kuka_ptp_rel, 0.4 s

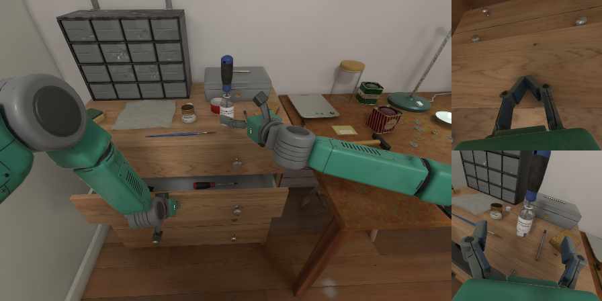R joints 64 34 103 107 -5 49 77, 652 -82 429, 92 37 -16, 38 -93 0, 116. L joints 96 -5 11 91 9 35 -5, 578 158 103, 64 -11 -76, 2 99 -13, 0. Torso joints 226. Base. Camera 122 -5 745, 76 -4 -65, -5 -100 0

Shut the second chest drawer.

R: PTP_REL {A1 0.01, A2 -0.01, A3 0.00, A4 0.04, A5 0.00, A6 0.06, A7 -0.01}
L: PTP_REL {A1 -2.50, A2 -0.26, A3 -0.90, A4 -11.22, A5 0.56, A6 -8.23, A7 -0.72}
L: GRIP(0.3)
